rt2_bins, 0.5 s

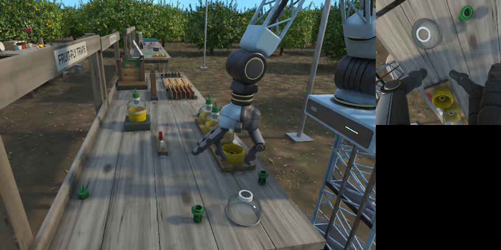R 540 149 141, 0 -1 -100, 92 -39 0, 52, tips 0 -39 175, 30 122 159, 0 37 178, -30 122 160. Base. Camera 757 779 518, -10 -92 -39, -100 10 1

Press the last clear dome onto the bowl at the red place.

0 124 195 109 130 128 128 167 128 128 128 128 128 128 128 128 128 128 128 128 128 128 128
